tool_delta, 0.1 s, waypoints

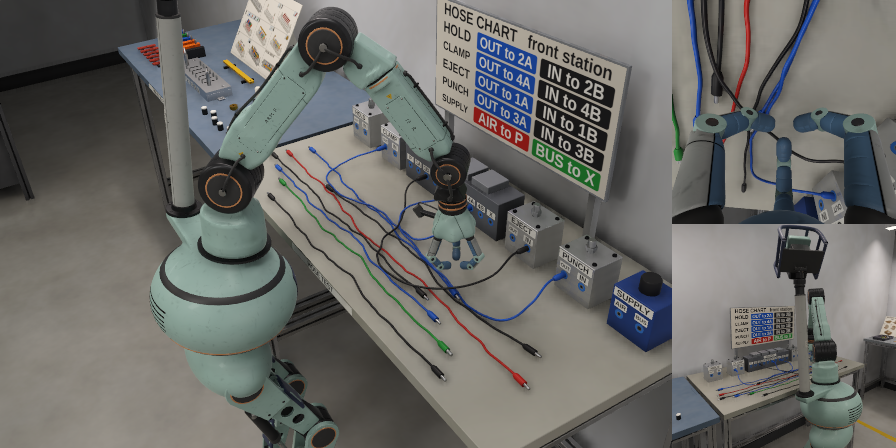R 202 955 1229, 7 100 -1, 94 -6 34, 24, tips 0 -19 133, 17 10 133, -17 10 133. Base. Camera 1004, -4 56 83, 100 7 0

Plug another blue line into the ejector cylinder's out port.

R511499536498503499499t500500500i500500500m499500500 B500500500
